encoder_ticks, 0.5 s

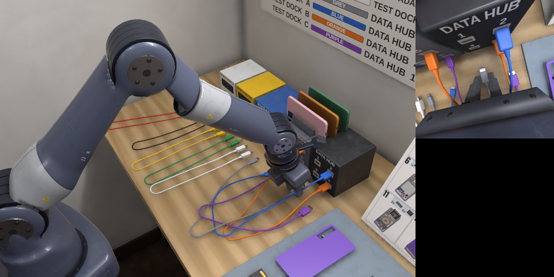R joints 31 56 75 6 34 -17, 567 -288 19, 27 -9 -96, -32 -95 0, 20. Torso joints 488. Camera -18 -600 771, 53 54 -66, 65 -75 -9
2400,2681,2898,2121,2432,1854,20,488

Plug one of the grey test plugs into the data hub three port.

2400,2685,2902,2123,2424,1852,20,488
